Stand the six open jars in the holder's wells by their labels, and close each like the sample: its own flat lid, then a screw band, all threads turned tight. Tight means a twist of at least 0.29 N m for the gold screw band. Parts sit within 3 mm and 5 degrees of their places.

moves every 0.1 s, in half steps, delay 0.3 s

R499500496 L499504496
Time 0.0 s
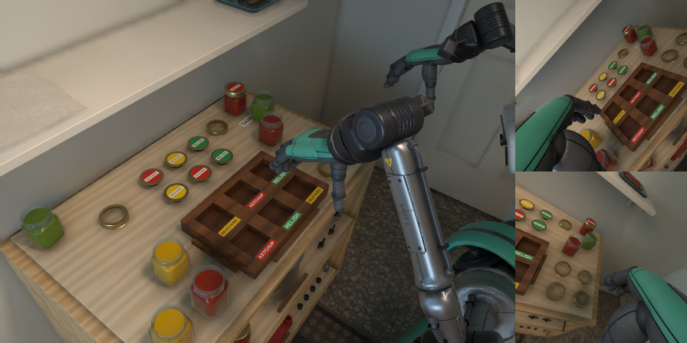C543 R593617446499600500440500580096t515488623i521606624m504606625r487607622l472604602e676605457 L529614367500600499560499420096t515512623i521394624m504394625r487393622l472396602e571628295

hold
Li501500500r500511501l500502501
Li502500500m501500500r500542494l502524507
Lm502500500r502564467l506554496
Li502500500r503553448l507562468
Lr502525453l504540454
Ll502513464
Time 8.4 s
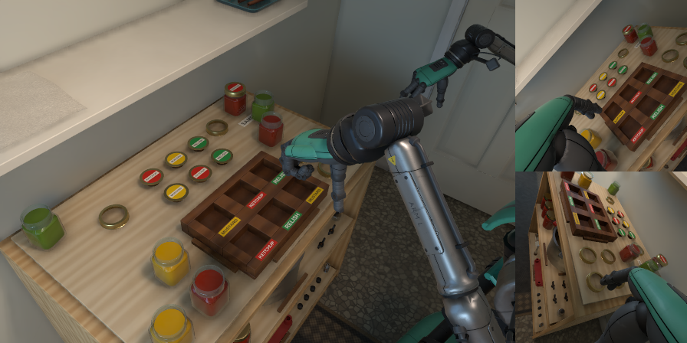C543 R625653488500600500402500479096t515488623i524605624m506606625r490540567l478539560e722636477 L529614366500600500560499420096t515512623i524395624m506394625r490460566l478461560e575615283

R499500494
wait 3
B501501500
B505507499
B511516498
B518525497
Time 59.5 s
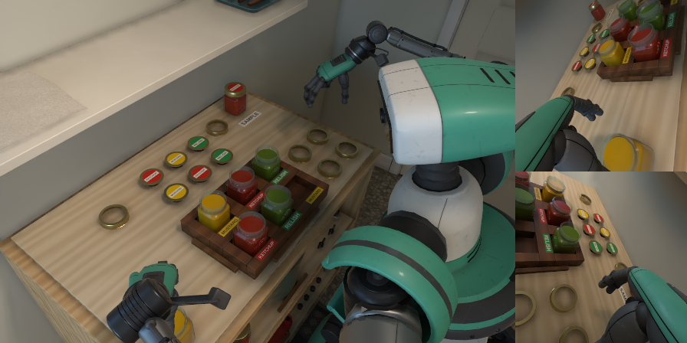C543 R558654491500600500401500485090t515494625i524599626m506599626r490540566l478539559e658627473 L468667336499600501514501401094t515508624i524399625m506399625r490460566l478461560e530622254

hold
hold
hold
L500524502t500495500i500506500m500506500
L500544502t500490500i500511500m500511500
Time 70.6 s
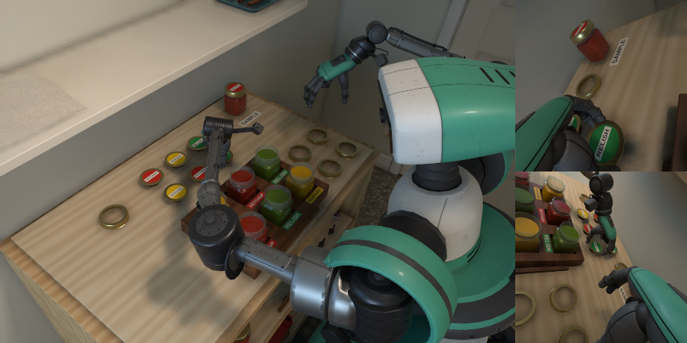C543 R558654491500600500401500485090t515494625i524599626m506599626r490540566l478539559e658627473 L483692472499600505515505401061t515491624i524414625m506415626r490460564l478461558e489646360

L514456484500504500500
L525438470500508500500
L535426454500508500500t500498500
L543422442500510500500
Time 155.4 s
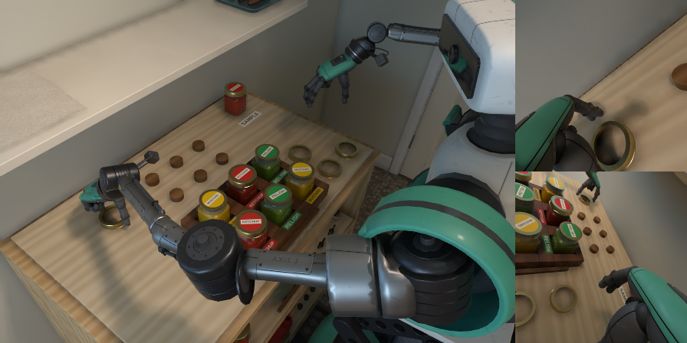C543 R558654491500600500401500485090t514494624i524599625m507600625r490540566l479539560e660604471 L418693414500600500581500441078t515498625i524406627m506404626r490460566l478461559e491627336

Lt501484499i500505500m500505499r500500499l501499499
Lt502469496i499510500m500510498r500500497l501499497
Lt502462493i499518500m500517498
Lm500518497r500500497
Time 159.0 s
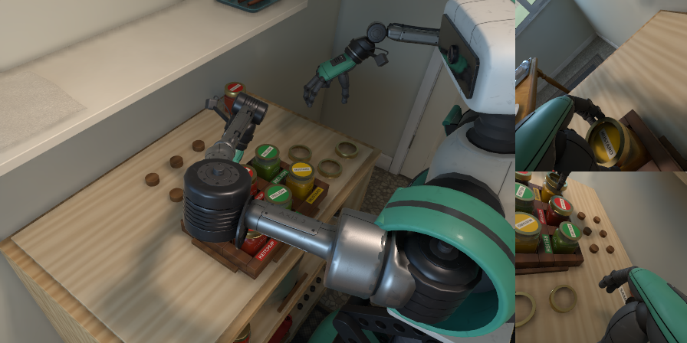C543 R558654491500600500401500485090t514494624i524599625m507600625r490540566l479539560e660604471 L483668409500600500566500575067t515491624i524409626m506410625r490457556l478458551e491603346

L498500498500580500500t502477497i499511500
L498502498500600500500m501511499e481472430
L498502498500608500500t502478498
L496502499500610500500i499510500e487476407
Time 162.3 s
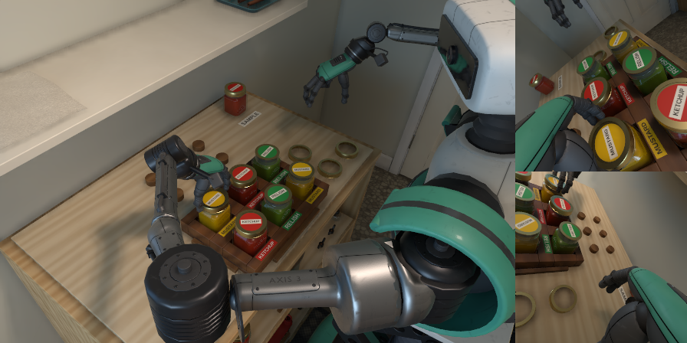C543 R558654491500600500401500485090t514494624i524599625m507600625r490540566l479539560e660604471 L482669408499600499468499405078t516498624i524405626m506406625r490457557l478459552e486606306

L502504498500422500500r500500504l500501502e501492496
L502504500500420500500r500500502l500500502
L500502500500412500500r500500502
L500500502500402500500
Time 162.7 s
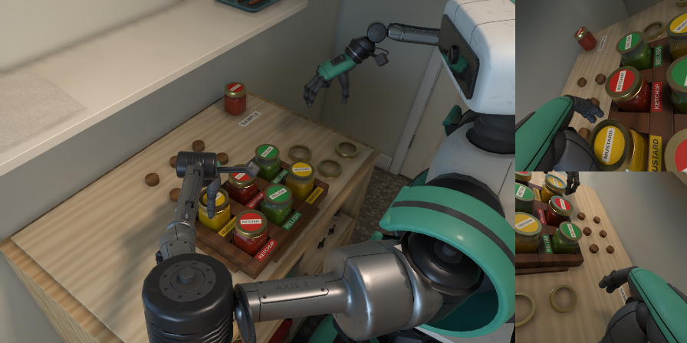C543 R558654491500600500401500485090t514494624i524599625m507600625r490540566l479539560e660604471 L482669408500600500523500403085t515504624i523404626m506403625r490459563l478460557e487601302

L500500502500394502500r500500502l500500502e491502568
L500502502500392502500r500501501
L500502502498394500500e497504594
L500502500498396500500
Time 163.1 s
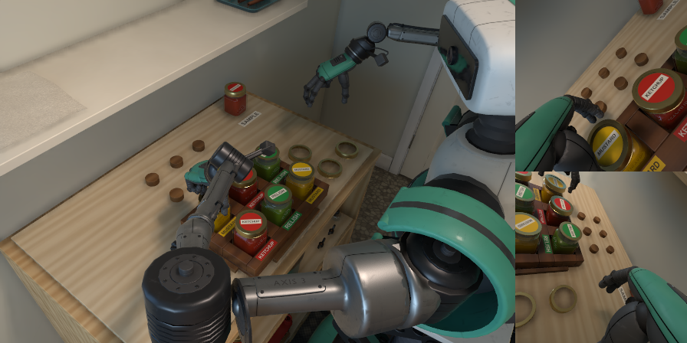C543 R558654491500600500401500485090t514494624i524599625m507600625r490540566l479539560e660604471 L483669408500600500580500439084t515503624i523404626m506404625r490459565l478460558e486602310

L502502500498410500500
L502502500498428500500e511510567
L502504500498456498500l501501500
L502502500
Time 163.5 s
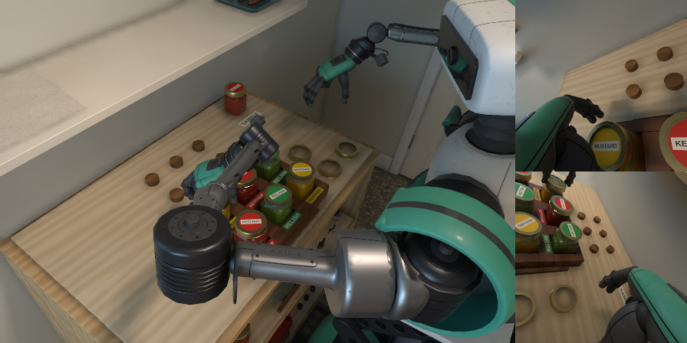C543 R558654491500600500401500485090t514494624i524599625m507600625r490540566l479539560e660605471 L482669408500600501600500500084t515503624i523404626m506404625r490460566l478460559e486605328

hold
L500502498498500500500
hold
Lt500498500i500502500m500502500
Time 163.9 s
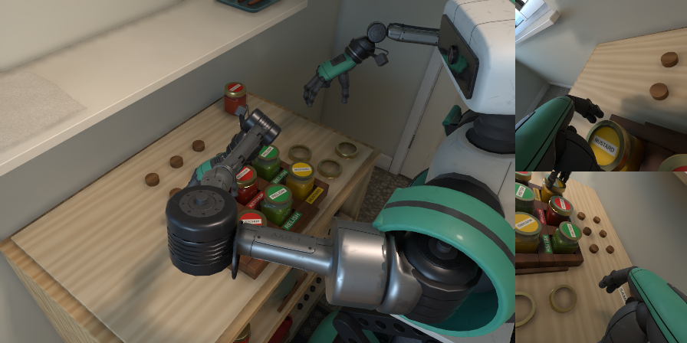C543 R558654491500600500401500485090t514494624i524599625m507600625r490540566l479539560e660604471 L483669409500600500596500526084t515503624i523404626m506404625r490460566l479461560e487606334

L504502497t500492500i500507500m500507500
L505502495t500488500i500511500m500512500
L503502495500504500500t500493501i500503501m500503500
L502502498500510500500t501482500i500508500m500508499r500499498l500499498
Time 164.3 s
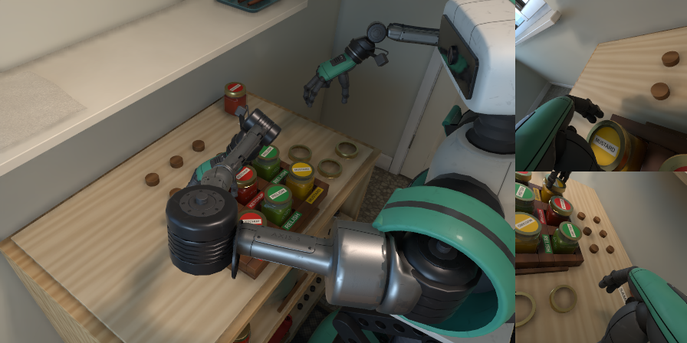C543 R558654491500600500401500485090t514494624i524599625m507600625r490540566l479539560e660604471 L483669408500600499596500526080t515501624i523406626m506406625r490460566l479461559e487606334

L502502498500524500500t501469497i499514500m500514498r500500497l500500497
L500504498500540500500t501465495i499518499m500517497l501500497
L498504500500566500500t501465494i499519499m500519497r500500497l501500497e493482442
L496504501500590500500i499520499r500500497
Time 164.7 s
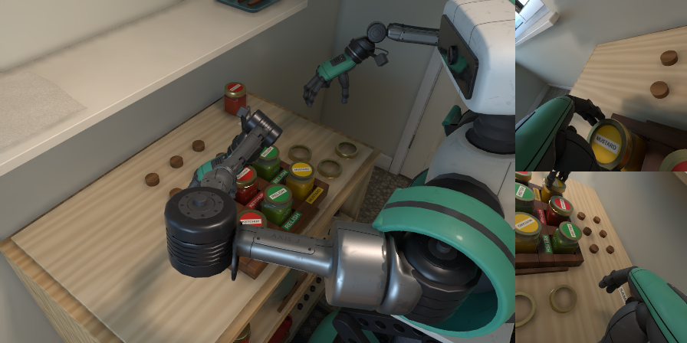C543 R558654491500600500401500485090t514494624i524599625m507600625r490540566l479539560e660604471 L483669408500600499598500521068t516493625i524410626m506410625r491460565l479461559e487605331

L496504501502602500500t501465493i499519499l500500498
L496504501502604500500r499500497l500500498e503490404
L496504501500606500500
L496504501500604500500t501466494i498517499m499517497r500499497l500499498e509486434
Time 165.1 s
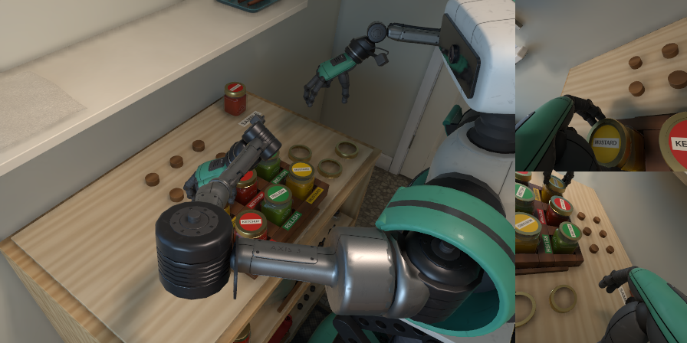C543 R558654491500600500401500485090t514494624i524599625m507600625r490540566l479539560e660604471 L483669408500600499592500460066t516493625i524412626m506411625r491460561l479461555e485603316

L496504503502594500500t501469496i499515499m499515498r500499498l500499498e507480458
L496504503502584498500t500473497i499513500m500513499r500499498
L496502503500578498500t500476498i499511500m500511499r500499499l500499499
L496502503500574498500t500478498i499510500m500510499l500499499
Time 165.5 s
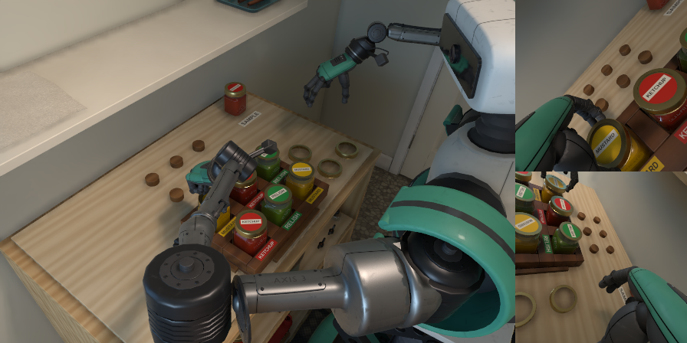C543 R558654491500600500401500485090t514494624i524599625m507600625r490540566l479539560e660604471 L483670408499600499541500409066t516493625i524412626m506412625r490460558l479460553e487600303

L497502505502574500500m500510499r500499499
L497502505502580500500t499475498i499511500m500511499r499499499l500499499e496548523
L497504505500592498500t499473497i499513499m500512498r499499499
L496504503499594496500t499472496m500513498r499498499
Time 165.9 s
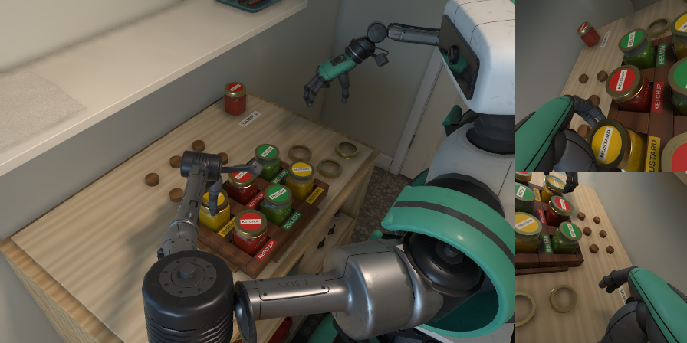C543 R558654491500600500401500485090t514494624i524599625m507600625r490540566l479539560e660604471 L482670408499600500488500401067t516494625i524412626m506412625r490459557l478459551e487602303

L497504505502584498500t499471496i499514499
L499502504502562498500t499472497
L500502502500532498500t498474497i499513500
Lt498475498i499512500m500512499
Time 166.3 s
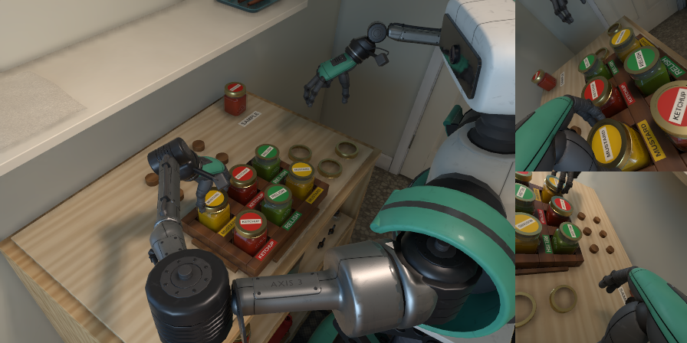C543 R558654491500600500401500485090t514494624i524599625m507600625r490540566l479539560e660604471 L482670408500600500436500423067t516493624i524412625m506412625r490457556l478458551e486611314

Lt498476498i499511500m500511499
Lt498477498
Lt499486499i499507500m500507499
Lt500498500i500501500m500501500
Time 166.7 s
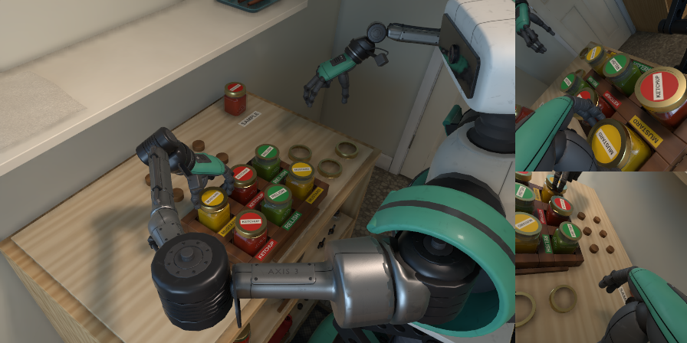C543 R558654491500600500401500485090t514494624i524599625m507600625r490540566l479539560e660604471 L482670409500600501422501437067t516494625i524412625m506412625r490457556l478458551e486612318

L498502502500492500500t500501500i500499500m500499500
L498502502500470500500t500501500i500498500m500499500
L500502500500444500500t500501500i500498500m500498500e500482451
L500500498498420500500t500502500i500498500m500497500
L502500498500410500500t500508500i500494500m500493500r500502502l500501502
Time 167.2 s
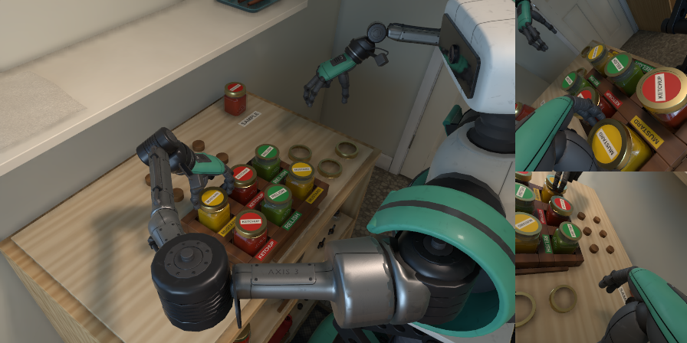C543 R558654491500600500401500485090t514494624i524599625m507600625r490540566l479539560e660604471 L482670409500600500428501431071t516496624i524410625m506411625r490457556l478458551e486612316

L502500498502412502500r500501504l500501503
L502502500500418500500t499505500m500496500r500502507l501502506
L502502500500420500500t499500500l501501504
L502502500500420500500r500501503
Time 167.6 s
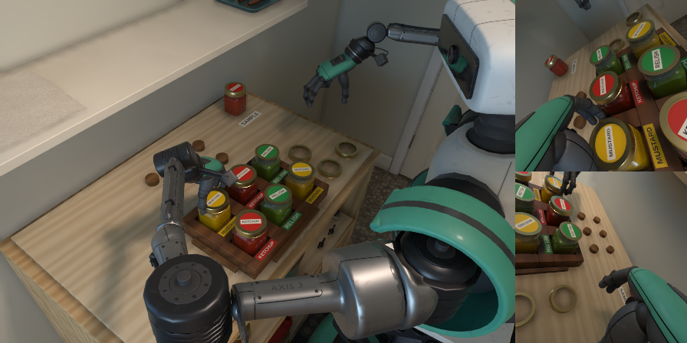C543 R558654491500600500401500485090t514494624i524599625m507600625r490540566l479539560e660604471 L482670409499600500480500402083t516502624i524404625m506405625r490458557l478459552e487606304

L502502500500418500500t500499500r500500502l500500502
L500502500500412500500r500500502
L498502502500404502500
L498502502500398502500r500500502l500500502e491504566
